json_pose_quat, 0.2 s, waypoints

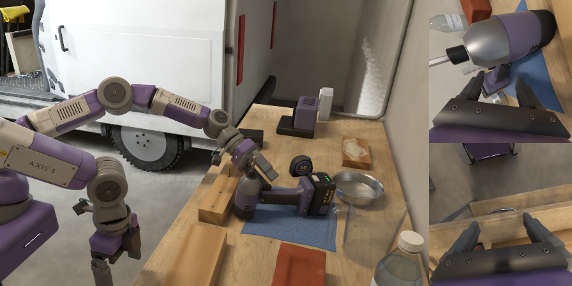R 467 25 52, 0 0 -100, 0 100 0, 94. L 701 411 87, 79 -31 -53, -34 49 -80, 68. Camera 807 -392 607, -28 85 -45, 95 32 1
{"right": {"position": [0.467, 0.025, 0.052], "rotation": [0.000, 0.000, 1.000, 0.000], "gripper": 0.094}, "left": {"position": [0.701, 0.411, 0.087], "rotation": [0.335, -0.363, 0.795, -0.351], "gripper": 0.068}}

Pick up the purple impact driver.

{"right": {"position": [0.468, 0.025, 0.052]}, "left": {"position": [0.718, 0.404, 0.076], "rotation": [0.336, -0.365, 0.794, -0.350]}}
